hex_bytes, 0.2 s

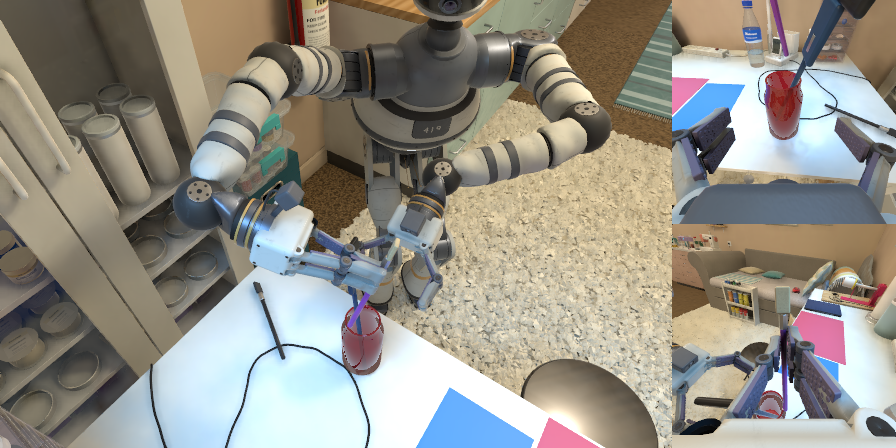R 30 457 335, 92 29 -27, -26 -8 -96, 7. L 62 619 416, -49 37 -79, -85 0 52, 120. Camera 734, -2 74 68, 100 3 0

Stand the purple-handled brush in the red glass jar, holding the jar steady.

7FF81B7E87F49128EFFF18007FF800800800800000
